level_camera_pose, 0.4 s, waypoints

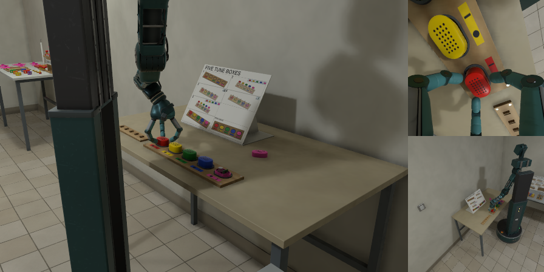R -157 468 1321, 0 100 1, -94 0 34, 56, tips 0 -35 141, 32 18 142, -32 18 142. Base. Camera 495, 0 32 95, 100 0 0
R461617580500600501406500534056t500500500i500500500m500500500 B500500500

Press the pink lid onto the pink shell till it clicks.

R464609580500600499405501532056t500499501m500500501
